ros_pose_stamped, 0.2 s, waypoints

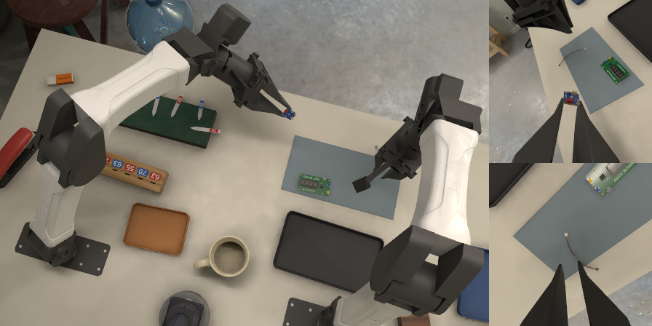R 385 -310 100, 2 -1 -100, 50 87 0, 18. L 436 -83 167, -4 -83 -55, -71 42 -57, 17. Camera 115 -81 943, 24 5 -97, 27 -96 1
right_pose: {position: {x: 0.3847, y: -0.3105, z: 0.0999}, orientation: {x: 0.258, y: 0.966, z: -0.004, w: 0.011}}
right_gripper: {position: 0.0182}
left_pose: {position: {x: 0.4357, y: -0.0829, z: 0.1669}, orientation: {x: 0.328, y: -0.817, z: 0.430, w: 0.200}}
left_gripper: {position: 0.0168}

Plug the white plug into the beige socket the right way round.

right_pose: {position: {x: 0.3840, y: -0.3148, z: 0.0773}, orientation: {x: 0.282, y: 0.959, z: -0.006, w: 0.000}}
left_pose: {position: {x: 0.4357, y: -0.0829, z: 0.1670}, orientation: {x: 0.328, y: -0.817, z: 0.430, w: 0.200}}
left_gripper: {position: 0.0068}
